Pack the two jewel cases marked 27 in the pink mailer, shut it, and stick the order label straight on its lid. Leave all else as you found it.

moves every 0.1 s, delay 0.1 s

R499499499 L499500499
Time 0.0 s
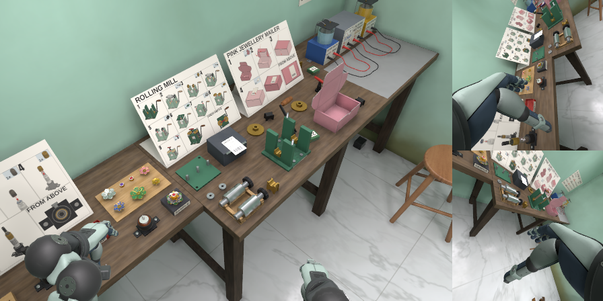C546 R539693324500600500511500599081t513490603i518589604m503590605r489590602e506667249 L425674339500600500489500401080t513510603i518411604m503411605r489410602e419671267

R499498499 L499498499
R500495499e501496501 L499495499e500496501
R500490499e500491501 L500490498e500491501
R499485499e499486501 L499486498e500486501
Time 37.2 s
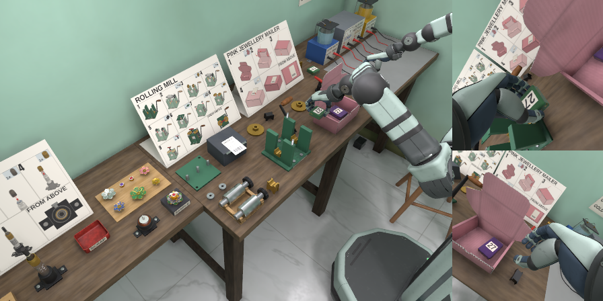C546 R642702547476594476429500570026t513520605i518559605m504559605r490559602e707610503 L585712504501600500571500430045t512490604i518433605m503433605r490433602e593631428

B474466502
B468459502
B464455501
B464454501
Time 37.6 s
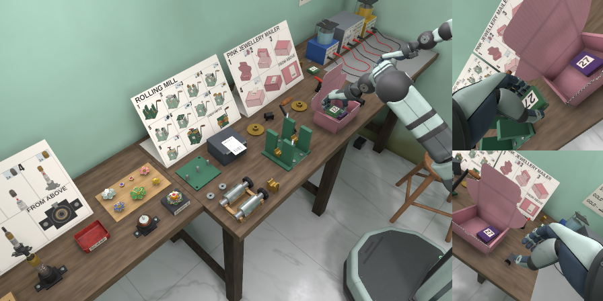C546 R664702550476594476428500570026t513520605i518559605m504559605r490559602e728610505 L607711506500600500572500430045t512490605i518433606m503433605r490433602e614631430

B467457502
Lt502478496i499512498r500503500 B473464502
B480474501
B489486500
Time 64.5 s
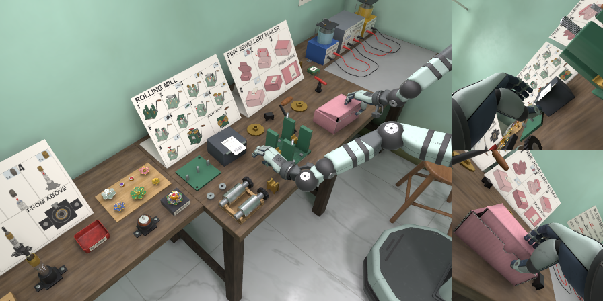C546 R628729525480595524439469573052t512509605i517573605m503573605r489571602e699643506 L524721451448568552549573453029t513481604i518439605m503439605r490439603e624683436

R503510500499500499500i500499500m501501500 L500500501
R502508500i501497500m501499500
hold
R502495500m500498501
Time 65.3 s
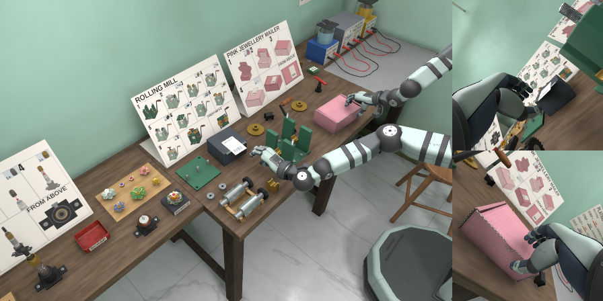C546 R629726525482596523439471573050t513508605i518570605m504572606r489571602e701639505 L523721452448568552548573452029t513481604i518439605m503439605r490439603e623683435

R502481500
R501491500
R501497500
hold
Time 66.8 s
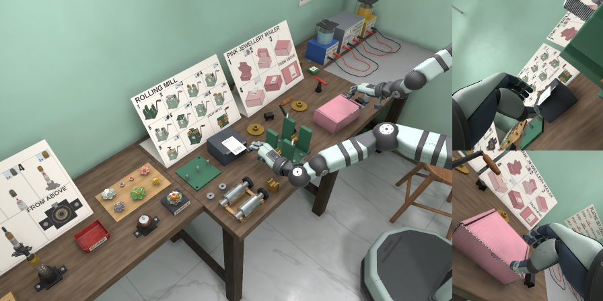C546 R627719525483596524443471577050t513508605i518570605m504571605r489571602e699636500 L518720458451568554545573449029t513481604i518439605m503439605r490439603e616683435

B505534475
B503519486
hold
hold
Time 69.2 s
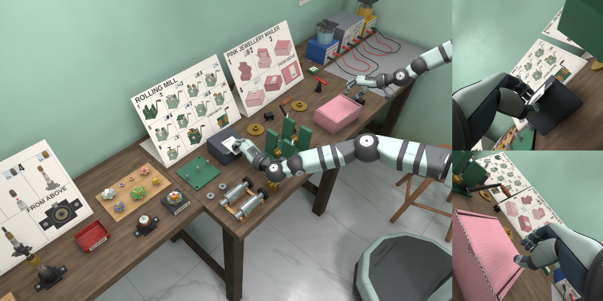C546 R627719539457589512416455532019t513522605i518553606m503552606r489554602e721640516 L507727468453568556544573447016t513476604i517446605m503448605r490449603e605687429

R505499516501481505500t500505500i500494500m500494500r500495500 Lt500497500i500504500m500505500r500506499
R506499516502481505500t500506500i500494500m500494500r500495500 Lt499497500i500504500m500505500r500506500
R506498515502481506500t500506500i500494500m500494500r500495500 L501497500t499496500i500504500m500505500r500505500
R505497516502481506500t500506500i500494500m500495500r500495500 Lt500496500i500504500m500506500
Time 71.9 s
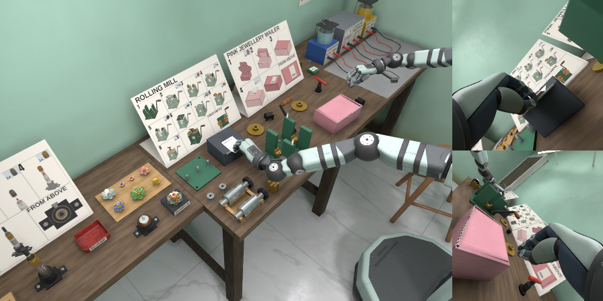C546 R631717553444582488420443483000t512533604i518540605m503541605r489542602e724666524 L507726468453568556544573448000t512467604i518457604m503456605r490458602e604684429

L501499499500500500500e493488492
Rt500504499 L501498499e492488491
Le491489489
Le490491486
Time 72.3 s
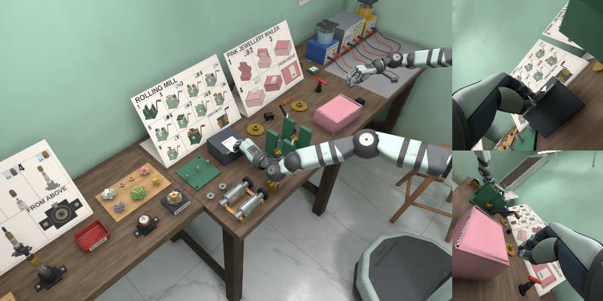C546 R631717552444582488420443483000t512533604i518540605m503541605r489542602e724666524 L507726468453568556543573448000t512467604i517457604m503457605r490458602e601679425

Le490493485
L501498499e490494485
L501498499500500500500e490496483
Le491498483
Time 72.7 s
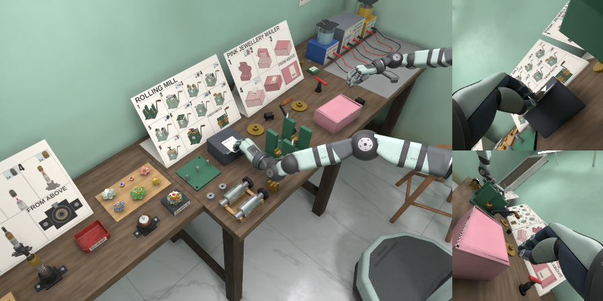C546 R631717552444582488420443483000t512533604i518540605m503541605r489542602e724666524 L507726468453568556544573448000t512467604i517457604m503457605r490458602e597675419

Le492501483
L501498499e493502484
L501498499e493502483
Le494504483
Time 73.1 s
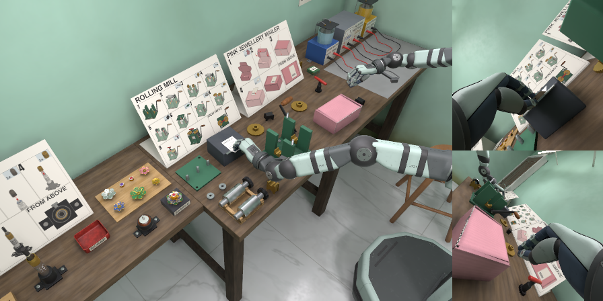C546 R631717552444582488420443483000t512533604i518540605m503541605r489542602e724666524 L507726468453568556544573448000t512467604i517457604m503457605r490458602e594675412

Le495506484
Le496507485
L501498499e497507486
Le497508489
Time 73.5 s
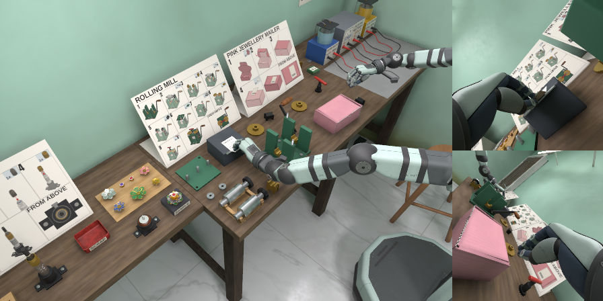C546 R631717552444582488420443483000t512533604i518540605m503541605r489542602e724666524 L507726468454568556544573447000t513467604i517457604m503457605r490458602e592676406

L501497499
L501496499
R501499499 L500492500
L501490501
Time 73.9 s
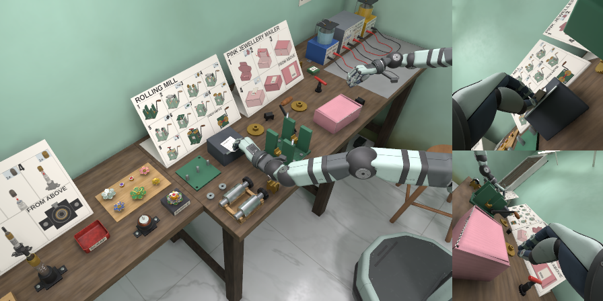C546 R630717552444582488420443483000t512533604i518540605m503541605r489542602e724666524 L506724468454569556544573447000t513466604i517457605m503458605r490459601e591676404

L500488502500500501500
L500487503
Rt501503499 L499485504
L499485504
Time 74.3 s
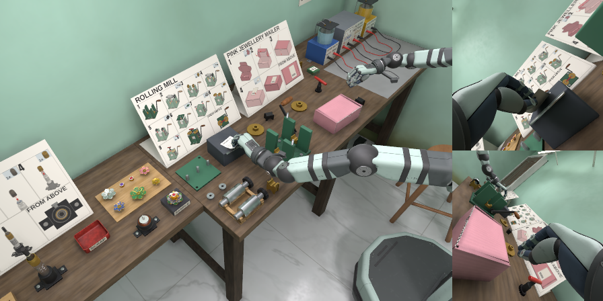C546 R630717552444582488420443483000t512533604i518540605m503541605r489542602e724666524 L505719470453568556543573447000t513466604i517456605m503458605r490460601e591673404

L499482504
L500480503
L503477503
L506474504
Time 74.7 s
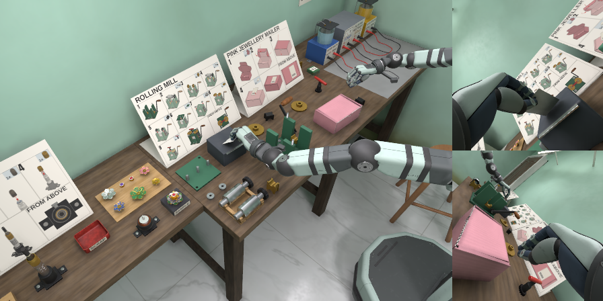C546 R630717552444582488420443483000t512533604i518540605m503541605r489542602e724666524 L504712471453568556543573448000t513466604i517456605m503458605r490460601e592667405

L516472509e503468500
L526472514
L537474519
L543477521
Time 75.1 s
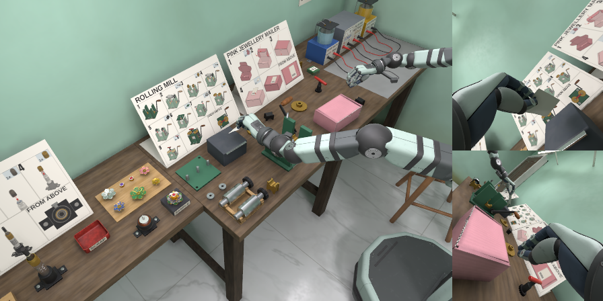C546 R630717552444582488420443483000t512533604i518540605m503541605r489542602e724666524 L514701477453568556544573448000t513466604i517456605m503458605r490460601e595650405

L546480523
L547484524
L547487524
L547489524
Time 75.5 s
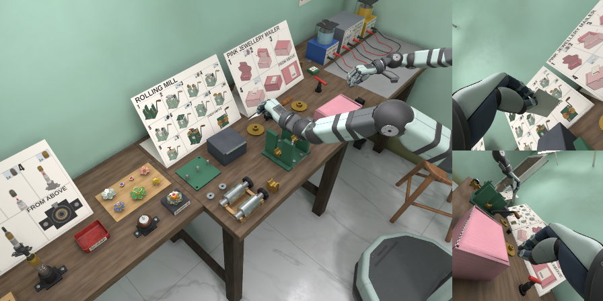C546 R631717553444582488420443483000t512533604i518540605m503541605r489542602e724666524 L533694487453568556543573448000t513466604i517456605m503458605r490460601e602635408

L548492524
L548495524
L548497524
L548499524
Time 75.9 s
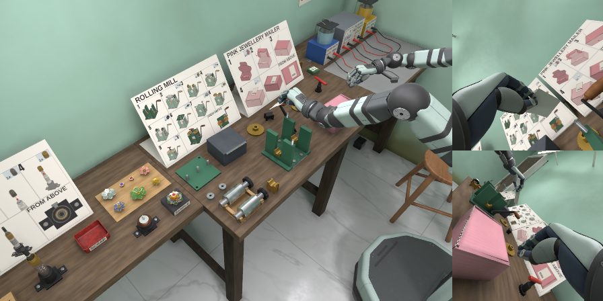C546 R631717553444582488420443483000t512533604i518540605m503541605r489542602e724666524 L553691498453568556543573448000t513466604i517456605m503458605r490460601e610627413

L548502524
L547503524
L547506524
L547508524
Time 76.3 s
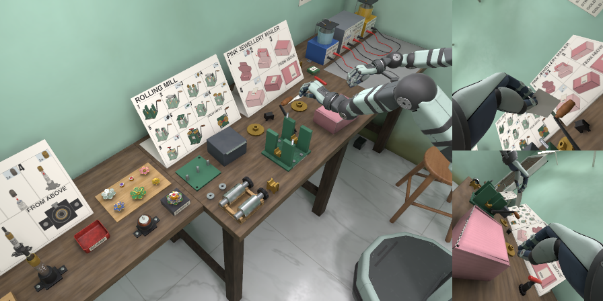C546 R631717553444582488420443483000t512533604i518540605m503541605r489542602e724666524 L574693509453568556543574448000t513466604i517456605m503458605r490460601e615627420

L547510523
L546512523
L545514522
L545515522
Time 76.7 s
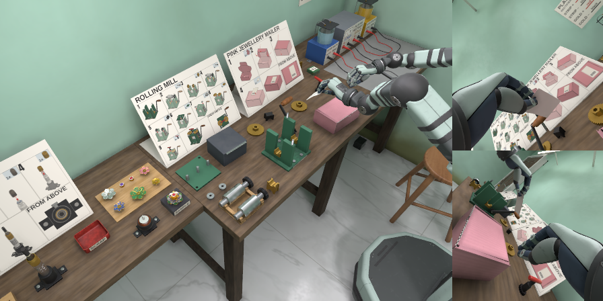C546 R631717553444582488420443483000t512533604i518540605m503541605r489542602e724666524 L593698519453568556543573448000t513466604i517456605m503458605r490460601e617635430

L545517522
L544518522500499499500
L542519520
L538519518t500492497r500499500
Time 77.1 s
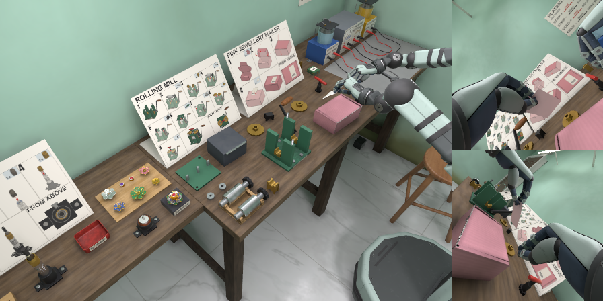C546 R631717553444582488420443483000t512533604i518540605m503541605r489542602e724666524 L612706529453568556544573448000t513466604i517456605m503458605r490460601e622649443

L529515513
L519510507
L509505502
hold
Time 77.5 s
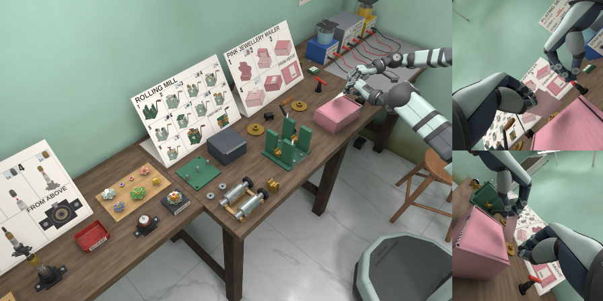C546 R631717553444582488420443483000t512533604i518540605m503541605r489542602e724666524 L621711534453568556544573448000t513466604i517456605m503458605r490459601e628656449

hold
hold
hold
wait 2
L499500497
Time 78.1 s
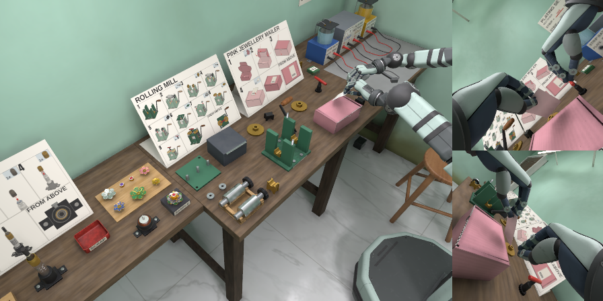C546 R631717553444582488420443483000t512533604i518540605m503541605r489542602e724666524 L621711534453568556544573448000t513466604i517456605m503458605r490459601e628656449

hold
L499499497
L500499498
hold
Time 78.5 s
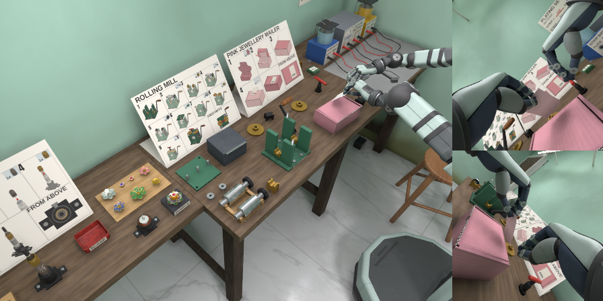C546 R631717553444582488420443483000t512533604i518540605m503541605r489542602e724666524 L621711534453568556544573448000t513466604i517456605m503458605r490459601e628656449

hold
L500500497499502501500
L500501497499503502500
L500501496498505503500
L502502496497507504500
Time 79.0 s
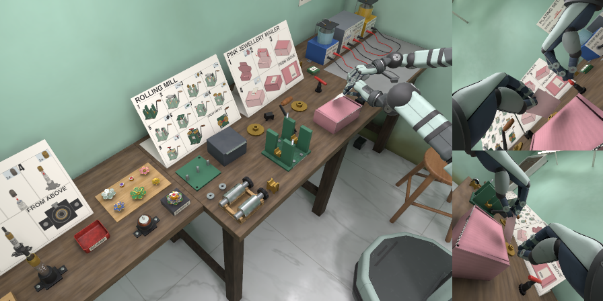C546 R631717553444582488420443483000t512533604i518540605m503541605r489542602e724666524 L621712533453568557541573446000t513466604i517456605m503458605r490459601e628653448

L501504495497507504500
L501505496497505503500
L500505496498503501500
R499500497t500504499 L501506496
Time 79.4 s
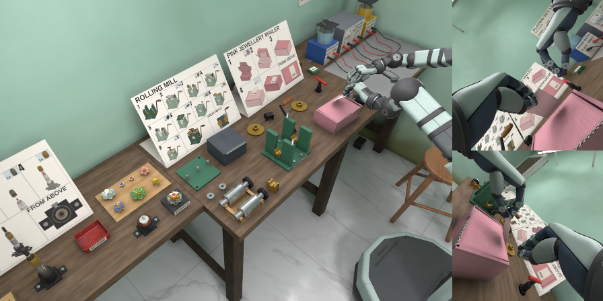C546 R631717553444582488420443483000t512533604i518540605m503541605r489542602e724666524 L621714532455568557532573439000t513466604i517456605m503458605r490459601e629649447

R494501494 L503507495500501500500t499492497i500505498r500499500
R488501489 L504508494
R482502484 L504508493
R477504481 L504509493
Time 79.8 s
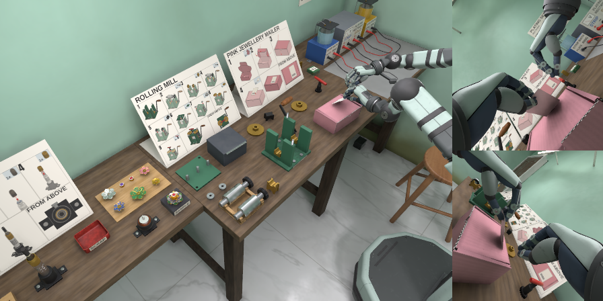C546 R627718550444582488420443483000t512533604i518540605m503541605r489542602e720666523 L622717531456568558531572438000t512466604i518456605m503458605r490458601e629651448

R474506479500501500500 L504509493
R475508480 L504509494t499494498i500503499m501503499
R481510483 L504510495t500498500i500501500m500501500
R487512488 L503510496t500501500i500499500m500499500
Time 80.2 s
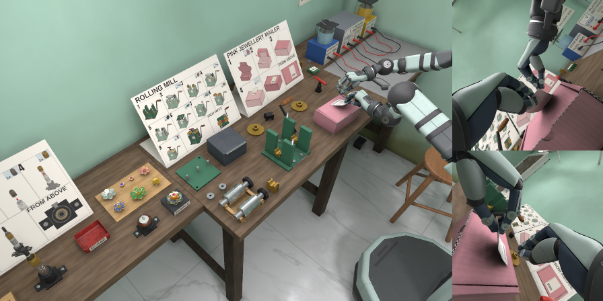C546 R617721542444582488420443484000t512533604i518540605m503541605r489542602e713667520 L624721529456568558531572438000t512466604i518456605m503458605r490458601e628655449

R493512494 L503509496r500499500
R498513496 L503507496t500501500i500499500r500498500
R501511498 L502505497t500501500i500498500m500499500r500498500
R501510498 L501503498t500504500i500496500m500496500r500496500
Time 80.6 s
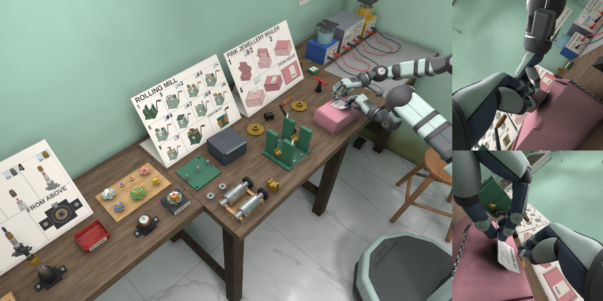C546 R614727540444582488420443484000t512533604i518540605m503541605r489542602e711672519 L625725528456568558531572438000t512467604i518455605m503457605r490456601e628658449

R501508498 Lt500509500i500493500m500491500r500492501
R501509498t501507497i500497498m500499499 Lt500510500i500494500m500491500r500492501
R500509498t501508497i500495498m501497499 Lt500509500i500495500r500494501
Lt501507500
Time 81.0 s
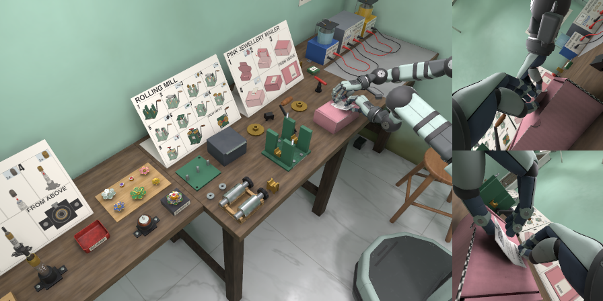C546 R614729541443581489420442484000t512538602i518542605m503541605r489542602e711675519 L625726528456568558531572439014t512476604i518448605m503448605r490448602e629658450

Rt501505498i499496498
Rt501504498i499496498 Lr499499500
Ri500496498 Lt500499501i500500501
Rt500503498i500497498m500497498 Lt500496501
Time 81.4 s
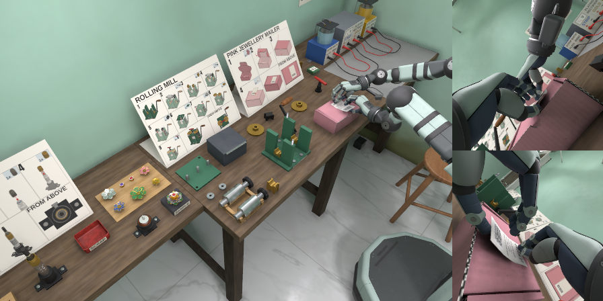C546 R614729541443581489420442484000t512538602i519541605m504542605r489542602e711675519 L625726527456568558531572438021t513481604i518446605m503447605r490446602e629658450

R500506498500500499500t500499500m500496499r500496500 Lt500495500
Rt500499500 Lt500496500
Ri500498499
Rt499500499m500497499 L499500500
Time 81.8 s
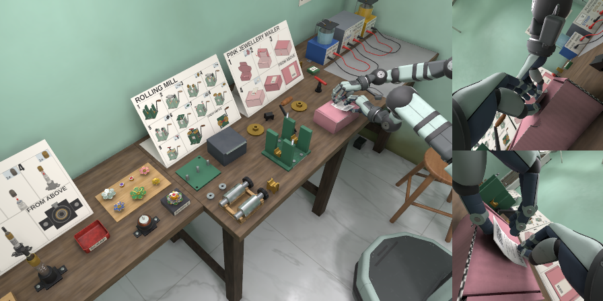C546 R614729541443581489420442484000t511537602i519540605m504541605r489539602e711675519 L625726527456568558531572438017t513476605i518446606m503447605r489446602e629658450

hold
hold
R501507498t499500500m500498499
hold
Ri500500499 L501500498
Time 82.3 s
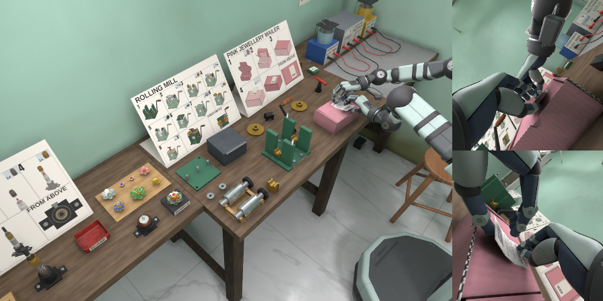C546 R614729540443581489420442484000t511537601i520539604m503540605r489538602e711675519 L625726528456568558531572438016t513475605i518447606m503447605r489446602e629658450

L502499497
Rt499500500 L503499494
L506499491
L507498489t500503500i500497500m500496500r500496500
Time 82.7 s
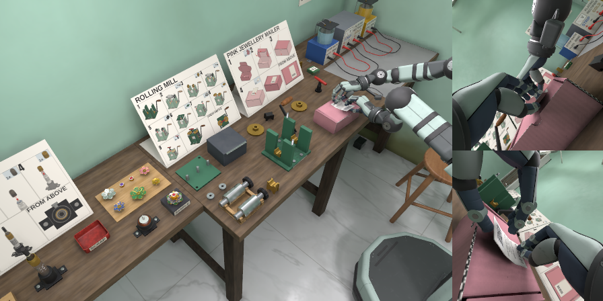C546 R614729540443581489420442484000t511537601i520539604m503541605r489538602e711675519 L626726525456568558531572438016t513475605i518447606m503447605r489446602e627659449

Ri500501500 L507496487t500506500i500493500m500493500r500493500
L505494485t500506500
Rt499499500 L503492483500499500500
L502492485
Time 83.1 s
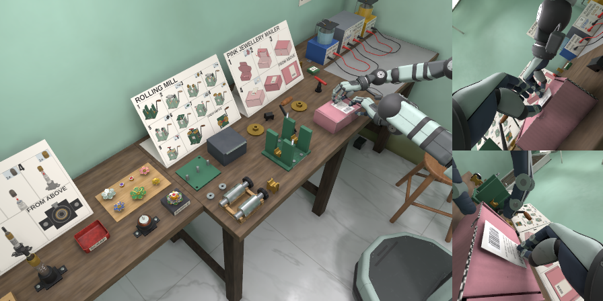C546 R614729540443581489420442484000t511537601i520539604m503541605r489538602e711675519 L629723520456569558532572438028t513481605i518440606m503440605r489440602e620665445

L501493488e484514488
L501495493e489507492
Ri501501500 L500498497
hold
